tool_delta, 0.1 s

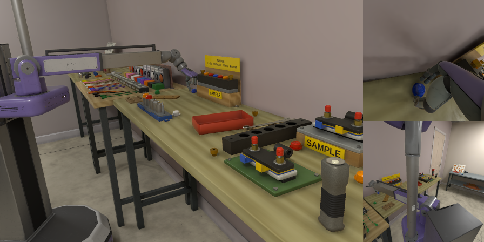R 48 361 1853, 0 100 0, 90 0 -43, 40, tips 15 20 122, 24 75 123, 7 75 123, -9 31 78, -18 32 70. Base. Camera 387, -2 29 96, 100 8 0

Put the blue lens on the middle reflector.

R500500503500500500482t500511500i500490500m500490500r500500499l500500501 B500500500
